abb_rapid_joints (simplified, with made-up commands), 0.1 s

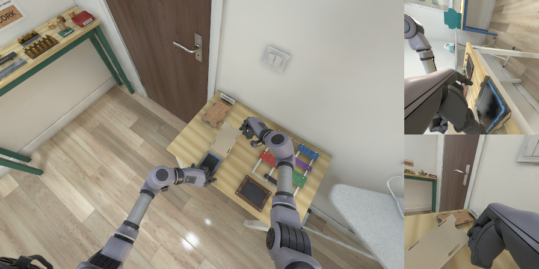R joints 28 -1 50 -129 46 138, 629 -38 94, 4 45 -89, 91 36 22, 0, tips 21 44 80, 20 45 124, 5 43 75, -11 40 66, -27 38 60. L joints -13 2 88 -114 58 35, 400 69 45, 69 -21 -69, 22 97 -8, 71, tips 15 12 123, 26 -105 125, 5 -43 75, -11 -40 66, -27 -38 59. Torso joints 635. Base. Head 18 65. Camera 218 19 846, 40 13 -91, 31 -95 0
T_ROB_R: MoveAbsJ [28.0,-0.9,49.6,-129.0,46.1,138.1], v10, fine, tool0;
T_ROB_R: g_MoveTo 0.0;
T_ROB_R: Set_thumb [20.7,43.7,80.4];
T_ROB_R: Set_index [20.2,44.7,123.5];
T_ROB_R: Set_middle [5.0,43.5,74.8];
T_ROB_R: Set_ring [-11.3,39.7,66.3];
T_ROB_R: Set_little [-27.1,37.9,59.7];
T_ROB_L: MoveAbsJ [-12.8,2.2,88.1,-114.3,57.7,34.9], v10, fine, tool0;
T_ROB_L: g_MoveTo 70.9;
T_ROB_L: Set_thumb [15.2,12.0,123.0];
T_ROB_L: Set_index [25.9,-104.8,124.6];
T_ROB_L: Set_middle [5.0,-43.1,74.6];
T_ROB_L: Set_ring [-11.3,-39.8,66.1];
T_ROB_L: Set_little [-27.1,-37.7,59.3];
Set_torso [635.1];
Set_base [0.0,0.0,0.0];
Set_head [18.1,65.1];

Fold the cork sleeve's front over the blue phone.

T_ROB_R: MoveAbsJ [28.0,-0.9,49.7,-129.1,46.1,138.1], v10, fine, tool0;
T_ROB_R: Set_thumb [20.7,44.4,80.6];
T_ROB_R: Set_index [20.2,46.0,123.7];
T_ROB_R: Set_middle [5.0,43.8,75.5];
T_ROB_R: Set_ring [-11.2,39.7,66.2];
T_ROB_R: Set_little [-27.0,38.0,60.1];
T_ROB_L: MoveAbsJ [-13.5,2.3,88.1,-113.5,57.2,33.6], v40, fine, tool0;
T_ROB_L: g_MoveTo 71.0;
T_ROB_L: Set_thumb [15.3,12.0,123.0];
T_ROB_L: Set_index [26.5,-104.9,124.6];
T_ROB_L: Set_middle [5.0,-43.2,74.7];
T_ROB_L: Set_ring [-11.5,-39.8,66.2];
T_ROB_L: Set_little [-26.5,-37.1,58.8];
Set_base [0.0,0.2,0.0];
Set_head [18.0,65.1];
